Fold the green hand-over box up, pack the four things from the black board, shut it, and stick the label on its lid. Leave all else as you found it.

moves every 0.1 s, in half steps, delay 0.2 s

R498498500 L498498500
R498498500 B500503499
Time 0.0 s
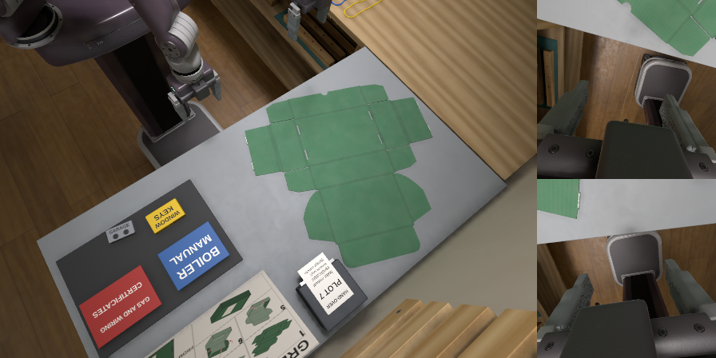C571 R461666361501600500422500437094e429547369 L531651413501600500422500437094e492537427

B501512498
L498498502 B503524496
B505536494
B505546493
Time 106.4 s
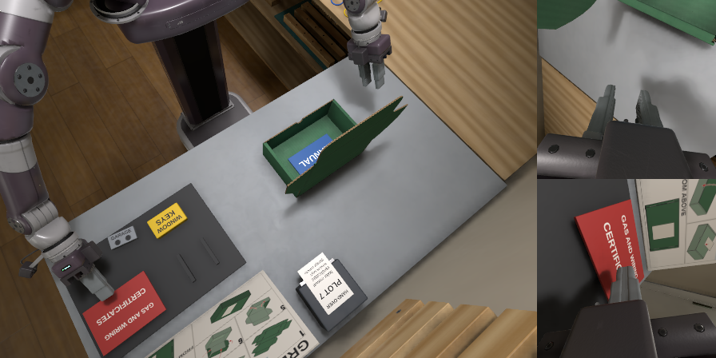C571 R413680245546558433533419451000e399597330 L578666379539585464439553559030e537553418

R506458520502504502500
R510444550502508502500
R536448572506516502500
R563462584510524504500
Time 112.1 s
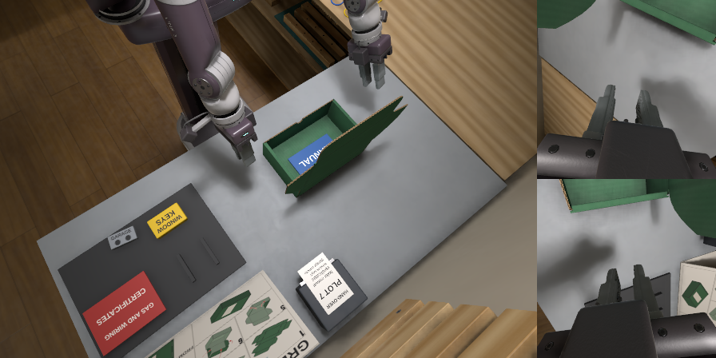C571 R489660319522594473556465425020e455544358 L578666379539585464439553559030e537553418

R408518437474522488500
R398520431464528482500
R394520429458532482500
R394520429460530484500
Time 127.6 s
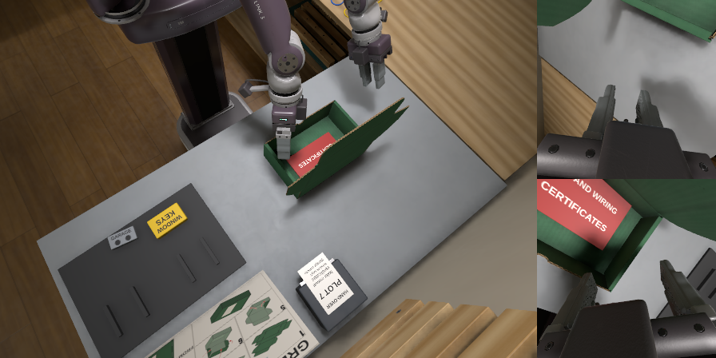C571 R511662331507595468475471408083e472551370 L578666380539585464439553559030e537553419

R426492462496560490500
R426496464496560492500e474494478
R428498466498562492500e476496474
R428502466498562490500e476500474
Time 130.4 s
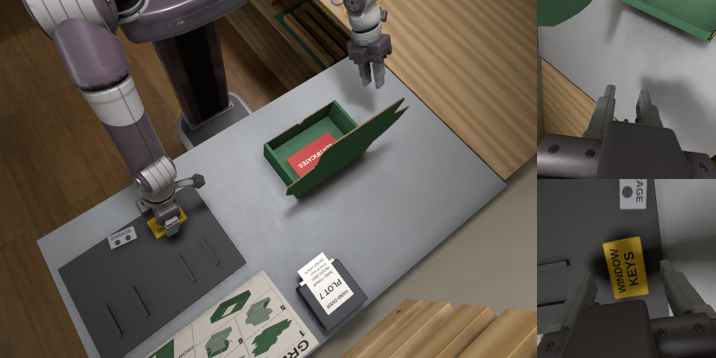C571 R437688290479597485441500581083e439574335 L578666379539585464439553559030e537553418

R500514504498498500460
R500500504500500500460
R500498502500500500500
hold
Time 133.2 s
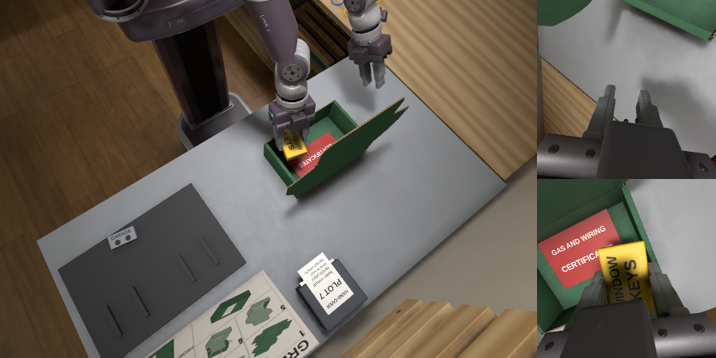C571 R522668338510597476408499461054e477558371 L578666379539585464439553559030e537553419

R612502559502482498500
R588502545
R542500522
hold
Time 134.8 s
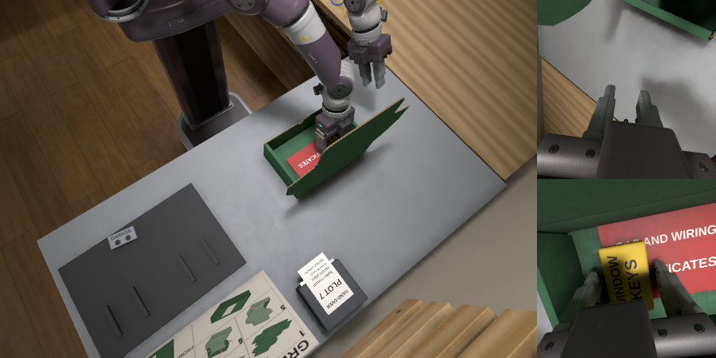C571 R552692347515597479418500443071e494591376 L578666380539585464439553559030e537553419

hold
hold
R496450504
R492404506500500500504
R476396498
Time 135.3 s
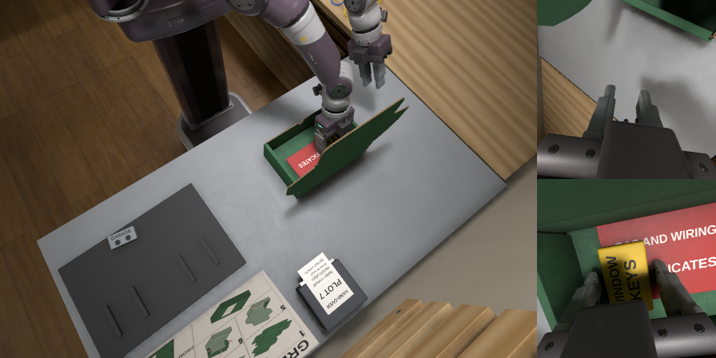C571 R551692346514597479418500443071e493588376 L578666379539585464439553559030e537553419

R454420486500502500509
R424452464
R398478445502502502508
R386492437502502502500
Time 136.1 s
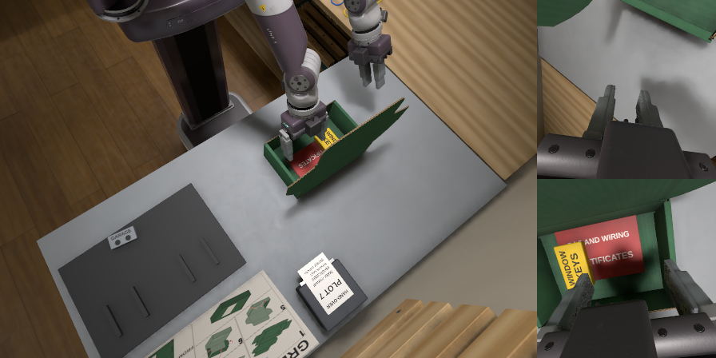C571 R522671331515596478417501445093e475560365 L578666379539585464439553559030e537553419

R382496437
R382496437500504502500
R384494437
R382496439
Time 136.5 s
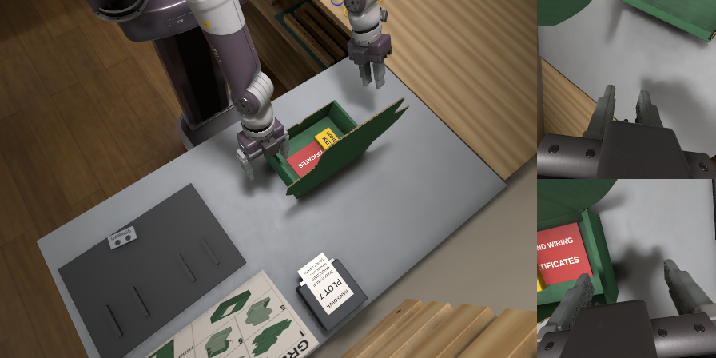C571 R498670317515597478416500446093e462555355 L578666379539585464439553559030e537553419

R382496441500504500500
R378498445500510500500
R374502451500514502500
R374502455500512502500
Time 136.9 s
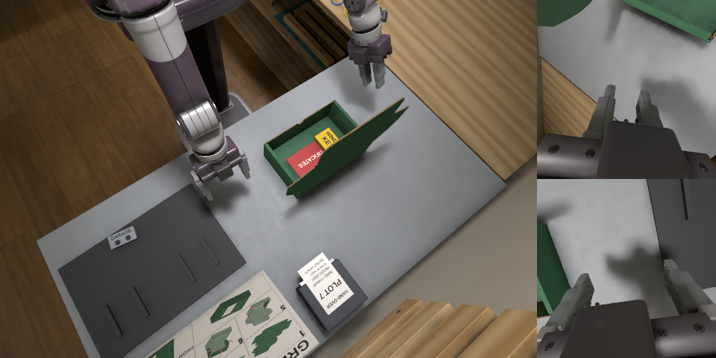C571 R474669304514596478414501448093e447553346 L578666379539585464439553559030e537553419

R376504457
R378512455
R378522455498502500500
R378526455
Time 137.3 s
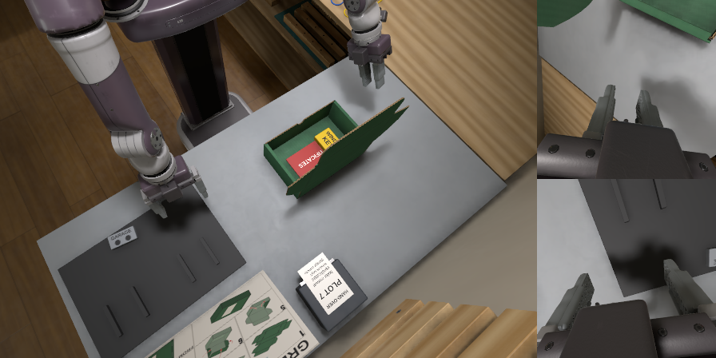C571 R448670294512597477411501454093e431556341 L578666379539585464439553559030e537553419

R380528455500504502500
R382528455
R390526457
R428516476
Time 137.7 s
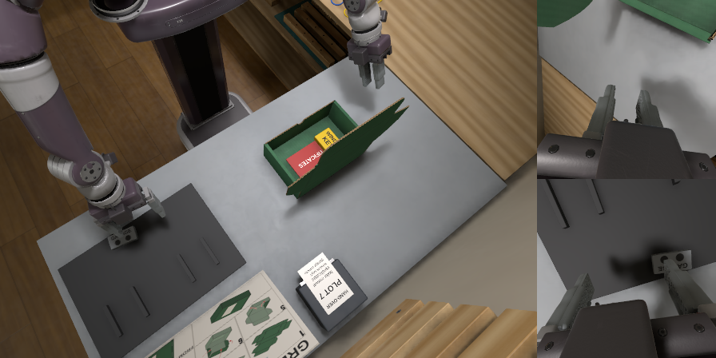C571 R423676283512597478411501455093e415565336 L578666379539585464439553559030e537553419

R472504494
hold
hold
hold
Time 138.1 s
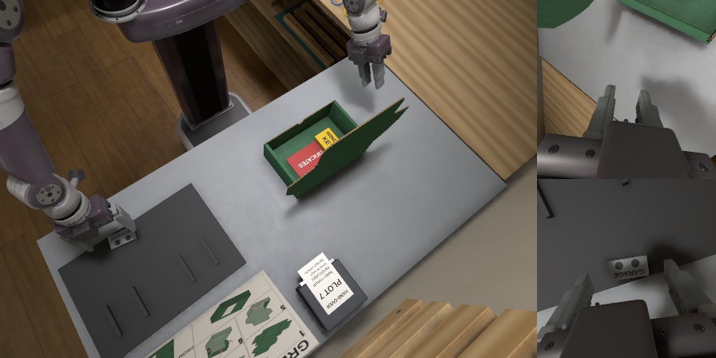C571 R410679278512597477410501456093e409569334 L578666379539585464439553559030e537553419

hold
hold
R502498504
R502498504
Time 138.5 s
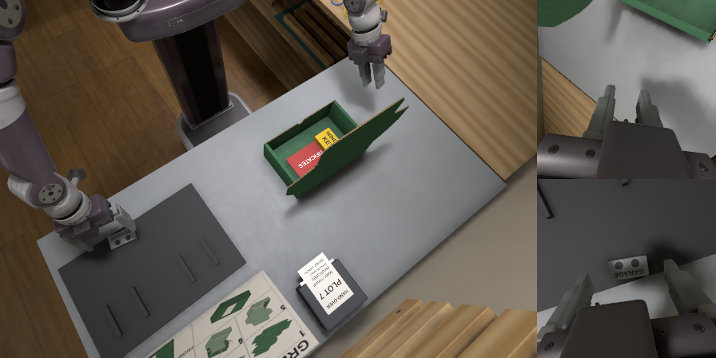C571 R410679278511597477410500456093e409569334 L578666379539585464439553559030e537553419

hold
hold
R500534504
R500568504
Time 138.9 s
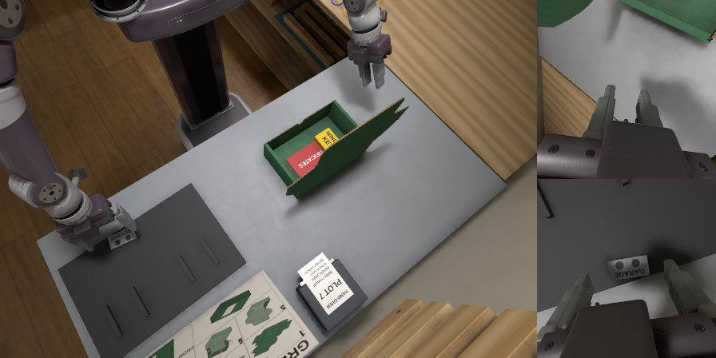C571 R411679279511597477410500456093e410569334 L578666379539585464439553559030e537553419

R500570504
R500550504498498500460
R500526504498498500460
R500506504498500500460
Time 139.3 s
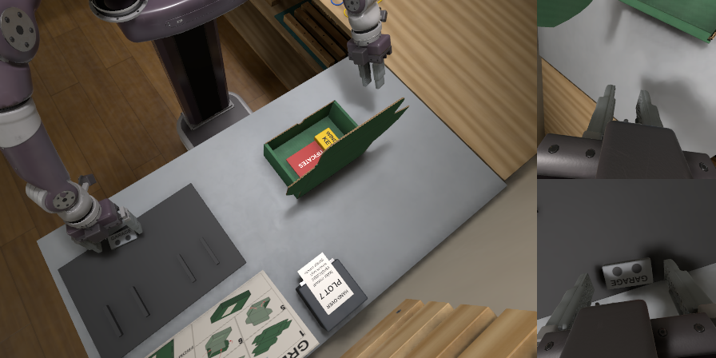C571 R411691279511597477410500455093e409579331 L578666379539585464439553559030e537553419

R500500504500502500490
R500494502500500500490
R500458502500500500490
R502422502500498500500
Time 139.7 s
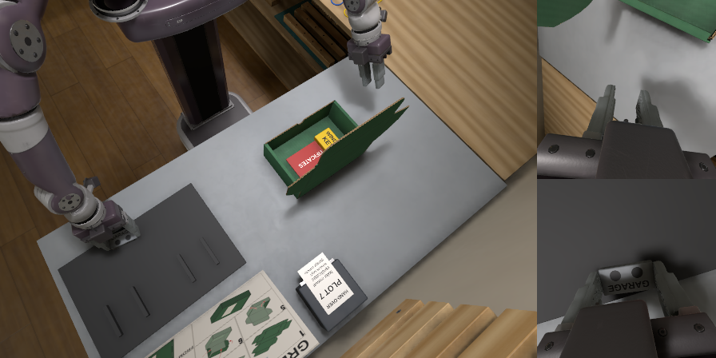C571 R411693279512597477410500455067e409580331 L578666379539585464439553559030e537553419

R520416512500490500500
R546430522500480500500
R580458537500466500500
R610480549502452500500
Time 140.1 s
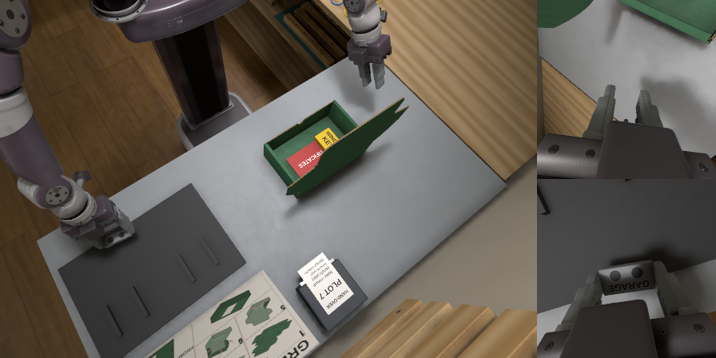C571 R413679280513596477413500451067e412567336 L578666379539585464439553559030e537553419

R622490553502446498500
R624490555502446498500
R622490557500456498500
R620488557500466498500
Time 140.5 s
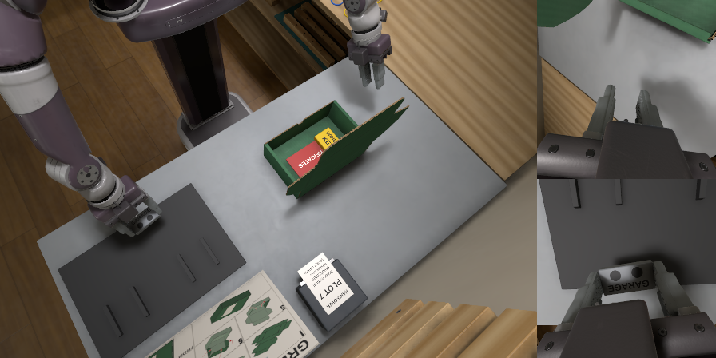C571 R436675290519597483435499424067e425562340 L578666379539585464439553559030e537553419

R620486557500472498500
R620486557500476498500e572484520 Le498500500
R620486557500482498500
R620488555
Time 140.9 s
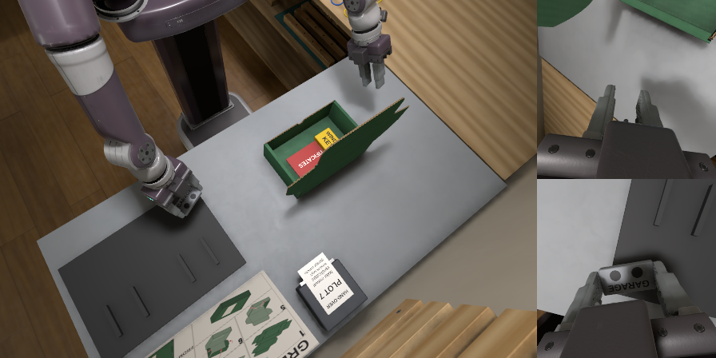C571 R462673302522597488455499411067e440559345 L578666379539585464439553559030e536553419

R620490553502512498500
R618488549502532498500
R618490553500530500500
R616492559
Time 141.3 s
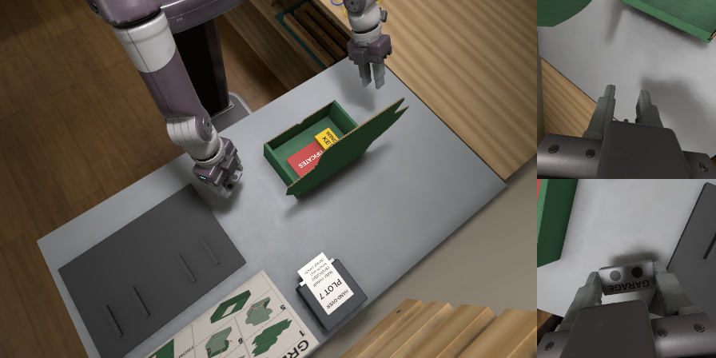C571 R488671313522597488453500412067e457556351 L578666379539585464439553559030e536553419

R616492565500484498500
R614492571500458498500
R612494575500446498500
R604494573502446498500
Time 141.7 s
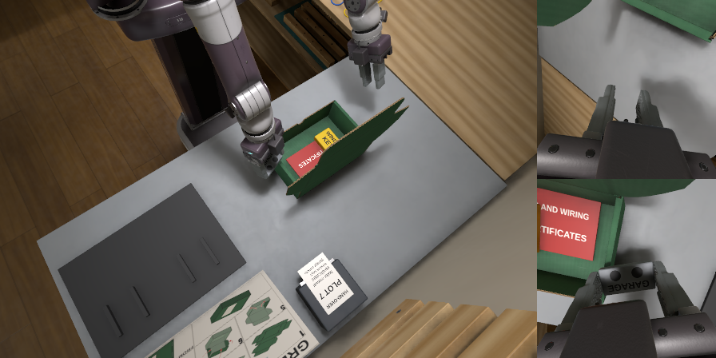C571 R509670324521597487449499414067e469556358 L578666379539585464439553559030e536553419

R564494546502466498500
R524496518502486496500
hold
R496496500500500498500
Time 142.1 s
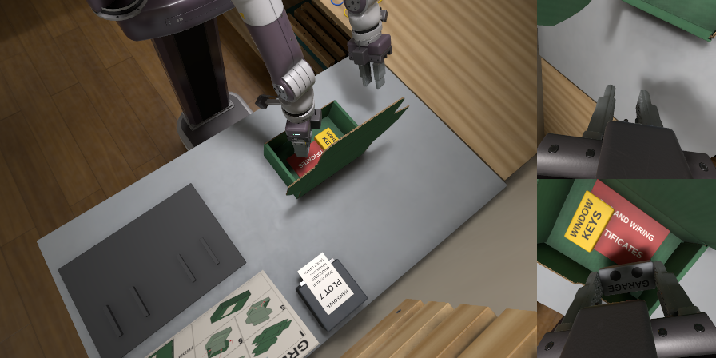C571 R530670338524597495481500402067e478561365 L578666380539585464439553559030e536553419

R496498500
hold
hold
hold
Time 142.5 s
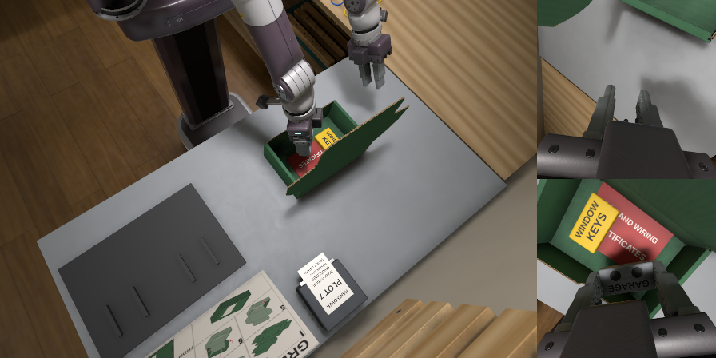C571 R530670338526597495482500402067e477561365 L578666379539585464439553559030e536553419

hold
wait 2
R508526480 Le494504504
R516558464
R512582472
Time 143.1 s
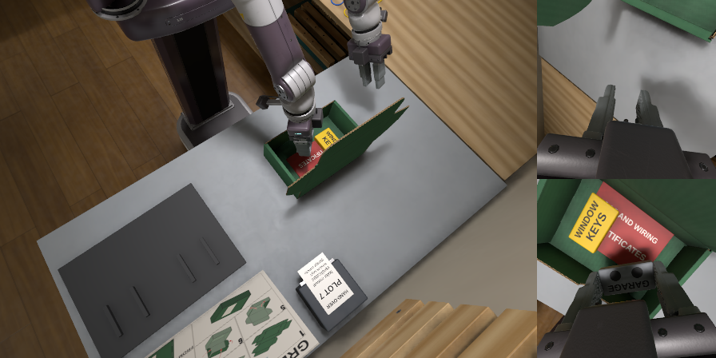C571 R530672337525597496482500402067e478563364 L578666380539585464439553559030e536554419

R504588490
R498572500
R496544504498500498514
R496520504498500500513
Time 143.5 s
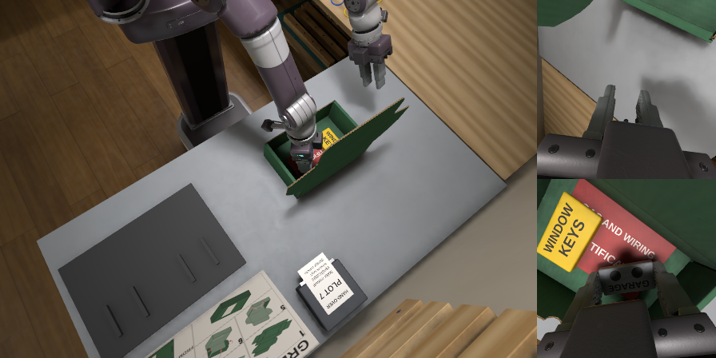C571 R533689333525597496482500402067e482579360 L578666379539585464439553559030e536554420

hold
hold
hold
hold
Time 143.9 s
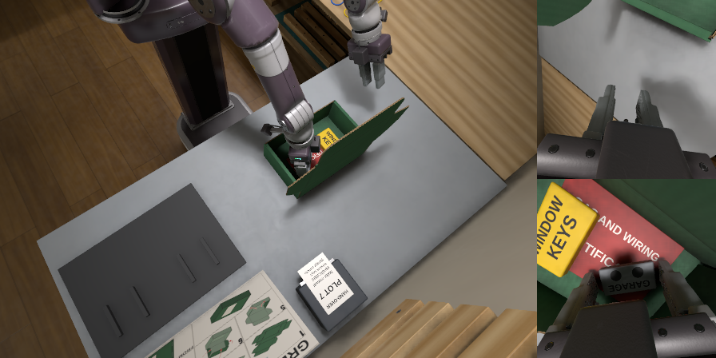C571 R532692333525597495482500402080e482582360 L578666379539585464439553559030e536554420

R496452504
R494408506
R490400506498494500500
R484418506496486502500
R476446504492470506500
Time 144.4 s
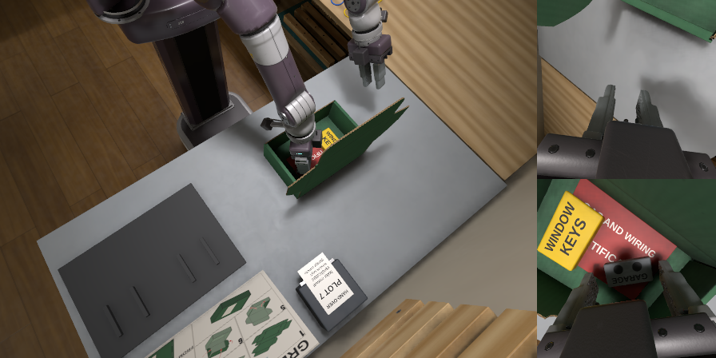C571 R532680334526596495483499402080e479569362 L578666379539585464439553559030e536554420

R468470502488454508500 L494494494500502500518
R464482502484446510500 L468470466496510498500
R464484502484444510500 L438444436494520496536
R464484502484446508500 L424430424492524496500
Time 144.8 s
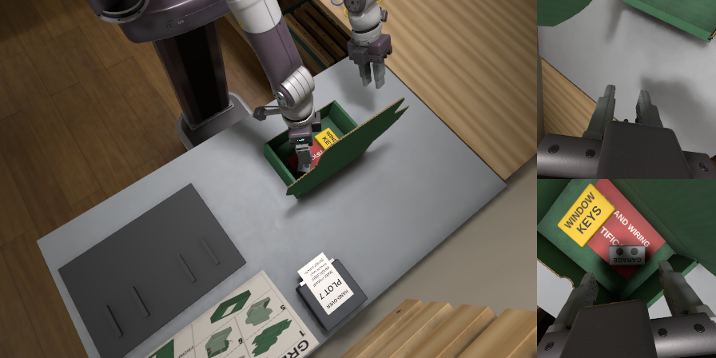C571 R527670334523597493509491401080e475561364 L577665378538585463440553559044e534552419

R462486502484446508500 L424426422492524496504
R464486502484446508500 L438416426488520496500
R466486502482446508500 L454404432482516494500
R466486502482448510500 L476398438480510494500
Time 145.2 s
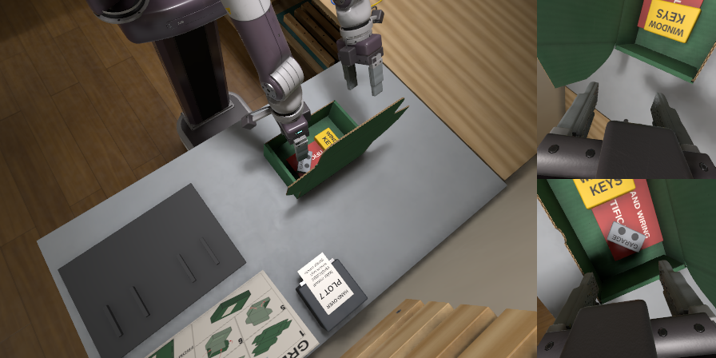C571 R519667334521597490549481415080e472556365 L562651362534581452452559565070e522543419

R470488502482452506464 L496396438480506492500
R482502492480478488500 L520404428484498486500
R496516480476506468460 L532422426488492484500
R502522474474520458465 L522456452494494490500
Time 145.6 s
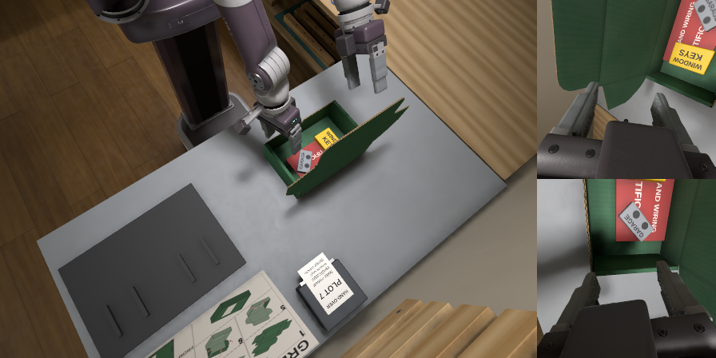C571 R513665334522596484576473441046e468552366 L560629349536571440460570559070e516536423

R502520476476520454481 L506484484
R500518478474518454500
R498516482476516456500 L498496504
R496518486480510468500
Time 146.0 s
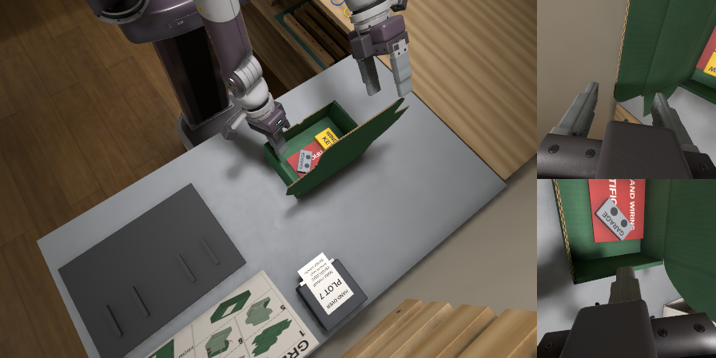C571 R514670329546581464556442441000e468559364 L564622340542567439462574555070e516535420

R498524492488506480500
R500526496492504488500
R498524500494502492500
R498514502
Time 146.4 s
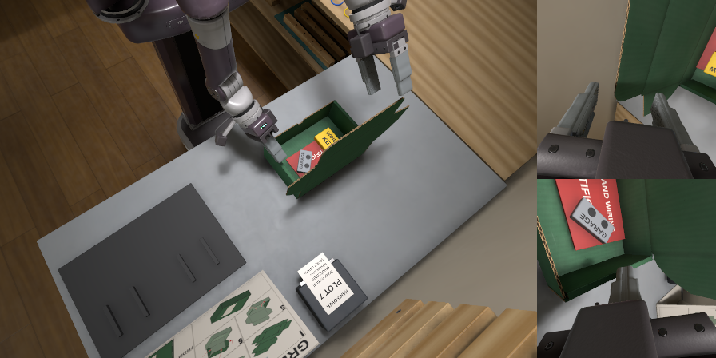C571 R513674326559565452539426446000e470570362 L564622340542567439462574555070e516535420

hold
hold
hold
R498506502 L512518482
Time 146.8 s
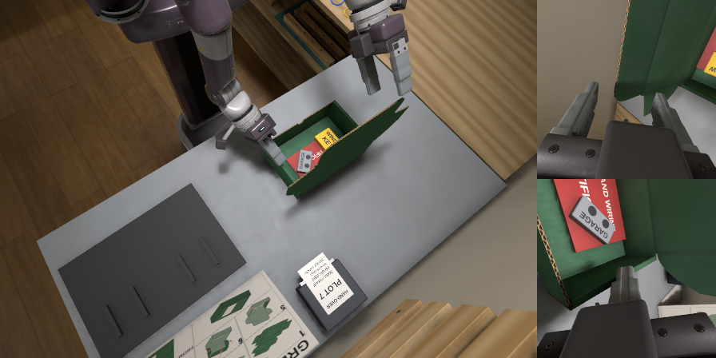C571 R514676326560562450536423448000e470572361 L564622340542567439462574555070e516535420

R498508502 L524538464
R498510502 L528548458
L526546462500498500476
L512530480496498496500
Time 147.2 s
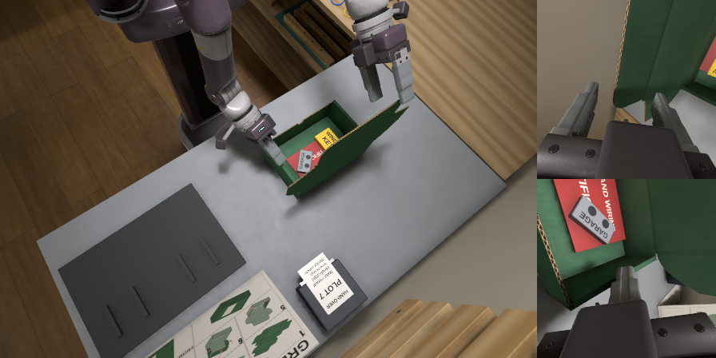C571 R514677326560562450536423448000e471573361 L567627335542567439462574555070e520541413

L498516500492500494473
L490516514490500492500
L490524514488500490490
L490528512484500490490
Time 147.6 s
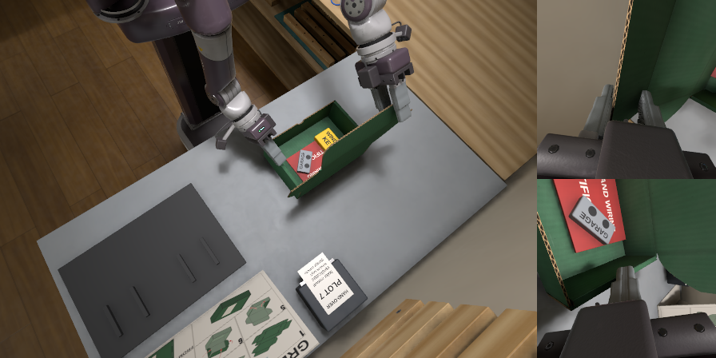C571 R514677326561562450536422448000e471573361 L569632332544563437464577552030e521545411

L492522508482502488479
L492522510480502486500
L496508506474500482500
L496510506472498482500
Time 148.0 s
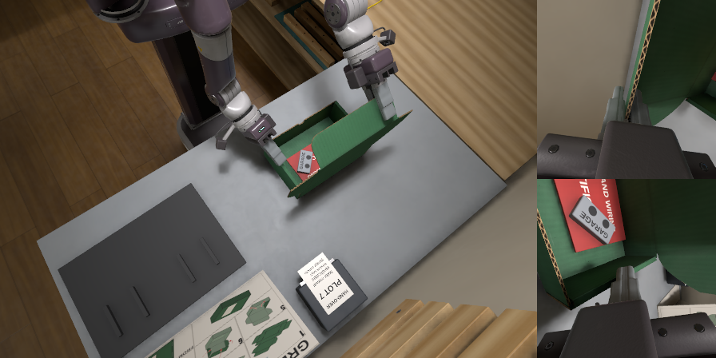C571 R514677326561562450536422448000e471573361 L567637335549552430471585543007e521550410

L498510502470498480500
L500508500466498476500
L500506500462498474500
L500504500460500472500
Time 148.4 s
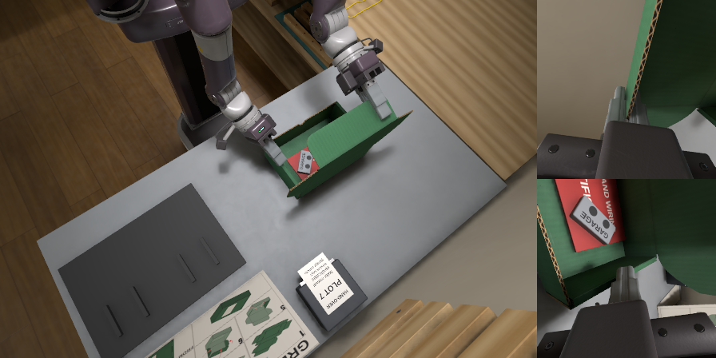C571 R514677326561562450536422448000e471573361 L567638336555526421485596522007e523562405

L500502500458500472500
L498498500458498472500
L498496502456498470500
L500496502456498470500
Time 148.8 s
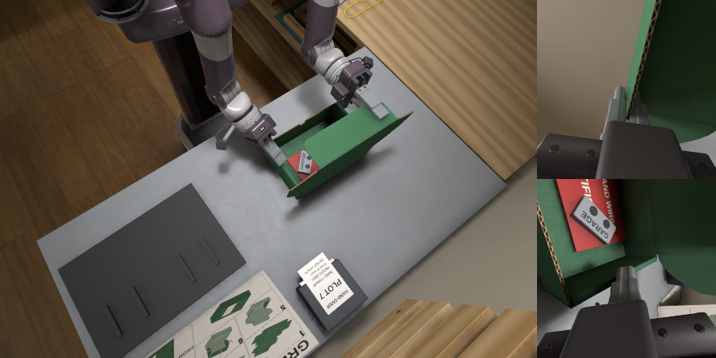C571 R514677326561562450536422448000e470573361 L567639335556490418506599492007e526582400

L502496504458498472500
R494508504 L500496504472498482500
L500494504488498492500
hold
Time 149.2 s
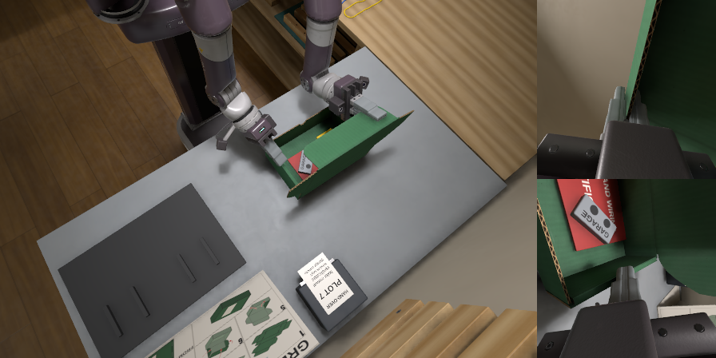C571 R514677326561562450536422448000e471573361 L567640336551456426525590464007e527601398

hold
hold
L504492498518500514500
L502490498538500528514
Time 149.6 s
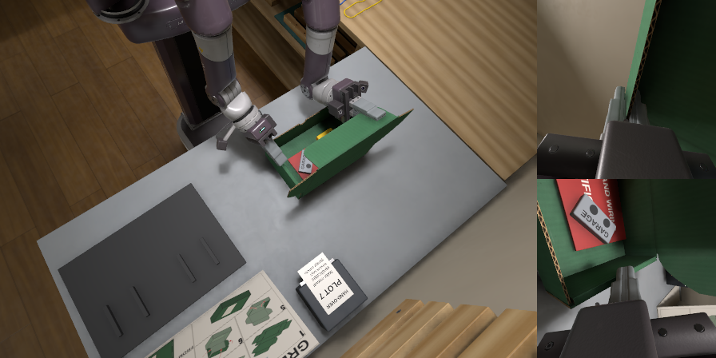C571 R514677326561561450536422448000e471573361 L566640336550455427527589463007e527602398

L498486502546500532505
L494490506548500534517
L492490510550500534500
R490504504 L488482518550500534514
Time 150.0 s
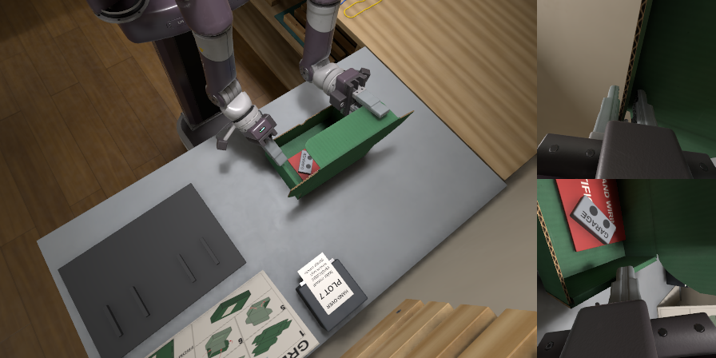C571 R514677326561561450536422448000e471573361 L567638336557486419508599489015e525577401

R480476504 L474470536542500528500
R468446500508502502535 L460458556534500522500
R472432488522514490500 L458456566526500520500
R476438480540526482540 L470464566518498524515
